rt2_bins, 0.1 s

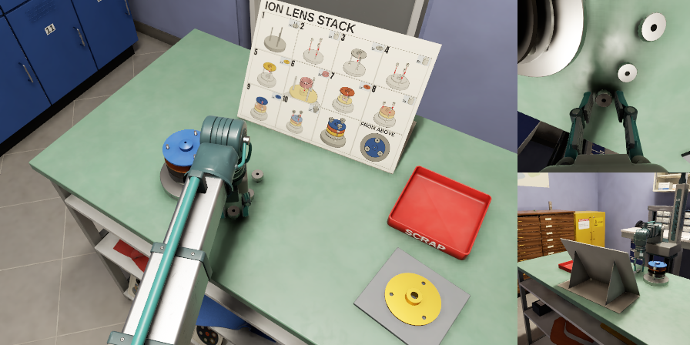R 685 243 30, 0 0 -100, 62 -79 0, 37. Camera 273 -124 845, 50 36 -78, 55 -83 -3

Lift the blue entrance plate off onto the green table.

0 128 128 132 128 128 127 158
